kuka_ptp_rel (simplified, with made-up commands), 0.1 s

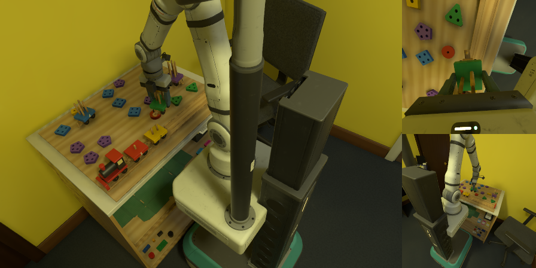R joints 6 9 132 1 39 68, 421 -35 915, 1 1 -100, -96 -28 -1, 59. Torso joints 444. Base. Camera -268 459 1620, 47 -48 -74, -77 -63 -9

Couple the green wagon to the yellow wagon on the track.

PTP_REL {A1 1.17, A2 1.17, A3 1.60, A4 -0.19, A5 -2.75, A6 3.25}
GRIP(49.7)
